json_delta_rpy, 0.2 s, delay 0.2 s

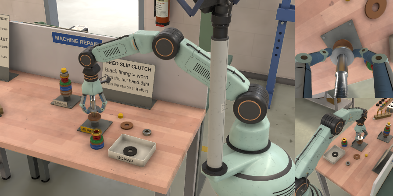R 511 403 100, 0 1 -100, -94 33 0, 47, tips 0 -37 146, 27 15 146, -24 12 145. Base. Camera -838 962 1000, 73 -46 -50, -52 -85 1

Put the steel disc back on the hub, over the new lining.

{"arm": {"position": {"x": -0.3, "y": -0.5, "z": -1.5}, "grip": 0.23}}
